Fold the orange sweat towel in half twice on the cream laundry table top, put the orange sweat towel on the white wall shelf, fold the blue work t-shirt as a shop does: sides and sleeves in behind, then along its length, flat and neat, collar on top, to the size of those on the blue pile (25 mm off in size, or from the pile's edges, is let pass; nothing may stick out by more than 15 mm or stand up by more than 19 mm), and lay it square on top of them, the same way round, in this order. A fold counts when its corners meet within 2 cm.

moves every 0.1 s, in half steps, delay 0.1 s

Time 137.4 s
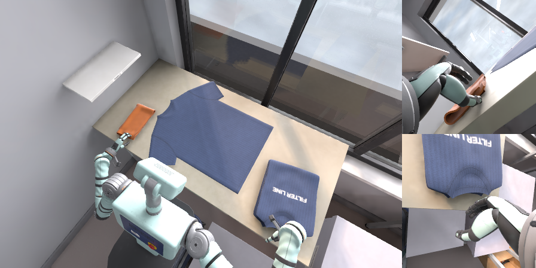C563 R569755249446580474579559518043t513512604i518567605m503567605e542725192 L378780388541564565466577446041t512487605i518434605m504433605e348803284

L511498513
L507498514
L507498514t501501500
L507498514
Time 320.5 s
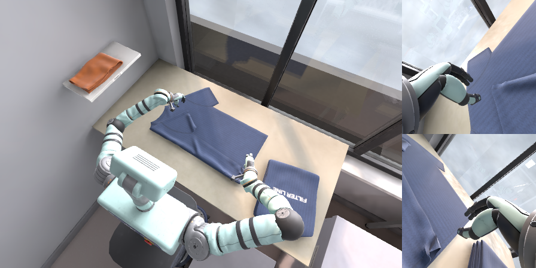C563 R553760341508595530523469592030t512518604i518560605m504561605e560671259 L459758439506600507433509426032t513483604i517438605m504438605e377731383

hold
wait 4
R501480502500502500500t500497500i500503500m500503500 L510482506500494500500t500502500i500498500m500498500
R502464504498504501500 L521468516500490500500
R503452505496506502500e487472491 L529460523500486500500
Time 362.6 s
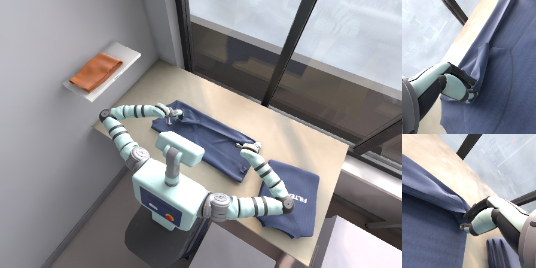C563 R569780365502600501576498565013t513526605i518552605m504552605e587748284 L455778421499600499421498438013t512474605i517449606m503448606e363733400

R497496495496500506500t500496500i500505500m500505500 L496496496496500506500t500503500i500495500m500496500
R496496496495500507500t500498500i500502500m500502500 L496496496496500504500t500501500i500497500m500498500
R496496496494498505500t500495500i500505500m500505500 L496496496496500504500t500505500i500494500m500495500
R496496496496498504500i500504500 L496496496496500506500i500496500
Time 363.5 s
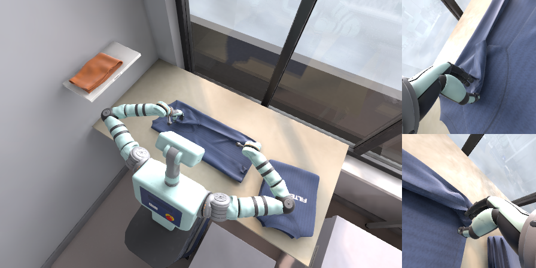C563 R568780364495600495574507566028t512519605i518560605m504560605e587746285 L454777420492599494422490439028t512481605i518440605m503440606e365733401

R495498485496498506500 L489498483495500507500
R494498483495498507500 L490498480493500508500
R492498484494498505500 L491496482493502508500
R493498486494498505500 L491498482493502508500
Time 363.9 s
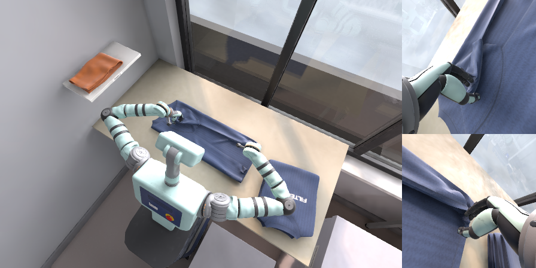C563 R567780362491599493574511567028t512519605i518560605m504560605e587745283 L452778417487599491422484439028t512481605i518440605m503440606e365732401

R493496486495500507500 L488498481493500508500
R493496486495500507500 L488498481495500507500
R492496484494498505500 L491496482495500507500
R492498484494498505500i500499500 L491496482493500508500
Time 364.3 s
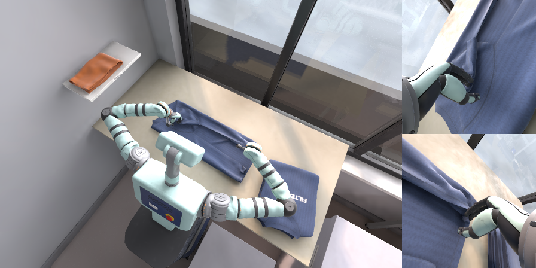C563 R565780359487598488572518567028t512519605i518560605m504560605e587743281 L450778413482597486423477441028t512481605i518440605m503440606e365731401

R493496486495498507500 L491498482493500508500
R491496487495498507500 L493498481493500508500
R491494487494498505500 L493496481494500510500
R491492482494498505500 L491496482496500509500
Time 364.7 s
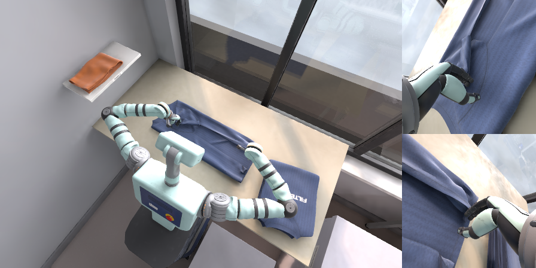C563 R563780356482597484570524567028t512519605i518559605m504560605e587742280 L448778409476595481425469442028t512481605i518440605m503440606e366730402

R490490480496496504500i500501500 L491496482495500507500
R490488485496494504500 L490494480493502508500
R493484490496496504500 L489490479493504508500
R497482495497496504500 L489488479495504507500
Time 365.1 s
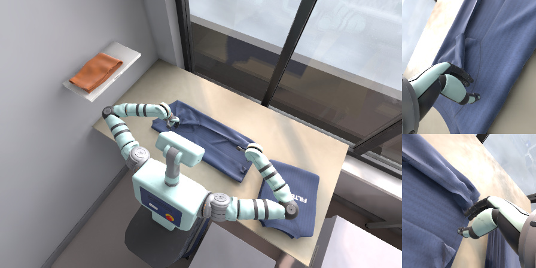C563 R561778352480596479567529568028t512519605i518560605m504560605e587739278 L446777405470592477427462444028t512481605i518440605m503440606e367730402

R498482496500494500500 L491484482496504506500
R499480498502494499500 L495480489497504504500
R499478498502496499500 L497480495
R500478500502496499500 L498478496500502500500
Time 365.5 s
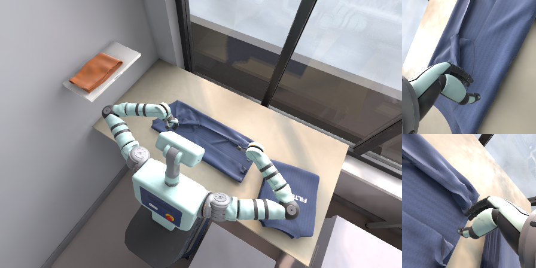C563 R561774352480595478564530570028t512519605i518560605m504560605e587738278 L444774402465590475427457448028t512481605i518440605m503440606e368728402

R498476501502494499500 L497474499
R498472501502494499500e501504511 L496472502501504497500
R499472503e502504513 L496470502
R499472503500496500500e500496513 L496466500
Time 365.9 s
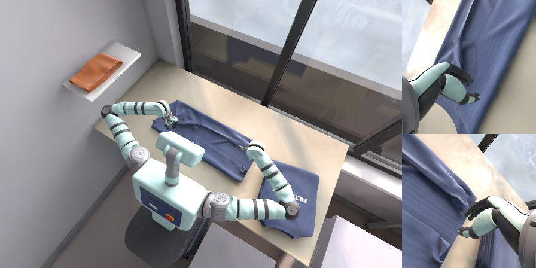C563 R561770352481596478562529573028t512519605i518560605m504560605e587736278 L444769402465591476425458449028t512481605i518440605m503440606e367726402

R500468504501494497500 L496462502502502499500
R500466504501494497500 L495462503502504499500
R500468504500494500500 L495464503501504497500
R500480504 L496476502
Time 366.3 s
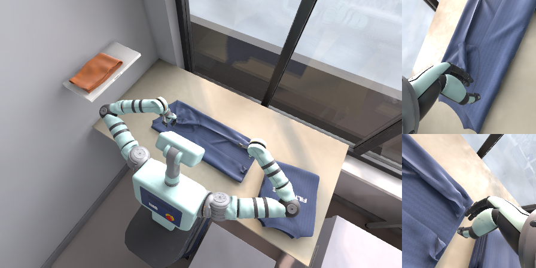C563 R561762353483596478559528576028t512519605i518560605m504560605e587734281 L443761403466591478424459450028t512481605i518440605m503440606e366723400

L497490499500500500500
R499496498
R501496497502500499500
hold
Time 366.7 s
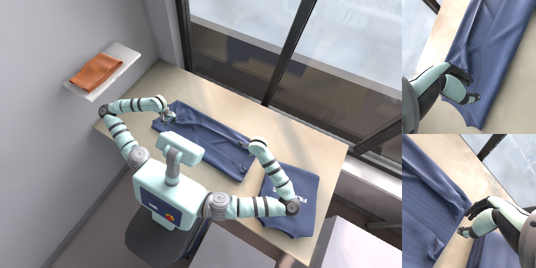C563 R561761354483596477558528576028t512519605i518560605m504560605e587733281 L443759403466591478423459451028t512481605i518440605m503440606e366723400

hold
L509498509501506497500t501502500i500498500m500498500
L518498518504510494500t501507500i500493500m500493500
L521500521504512491500t500513500i500488500m500487500
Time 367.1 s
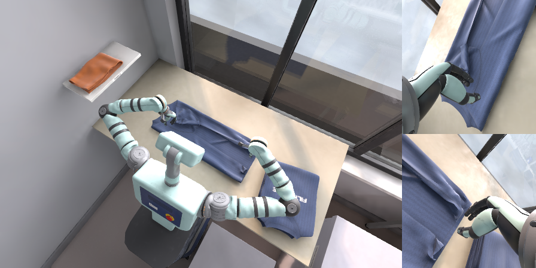C563 R561761354483596478558527577028t512519605i518560605m504560605e587733281 L444759404466592478422460452029t512481605i518440605m503440606e367723401

L524500522504514489500t500516500i500484500m500484500
L525500523504514489500t500514500i500487500m500487500
L525502523505514488500
L527504522505516488500
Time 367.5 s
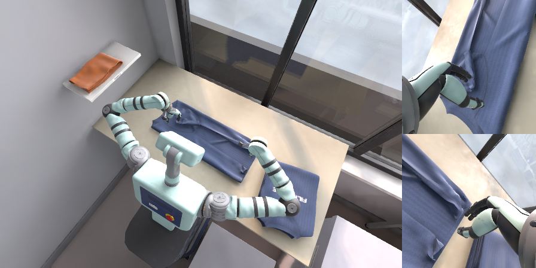C563 R561761354483596478558528577028t512519605i518560605m504560605e587733281 L449760409471594484415467459061t513497605i518423606m503423606e370726403

L528504524505518488500
L526506525505516488500
L528508524504516487500
L528510524504518487500
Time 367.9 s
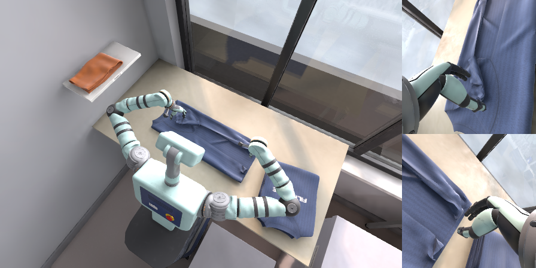C563 R562761354483596478558528577028t512519605i518560605m504560605e587733281 L456761416477597491408476470068t513501605i518421606m503421606e373731406

L525510523505518488500
L525510523507516487500
L527512522504516487500
L529514522503516487500
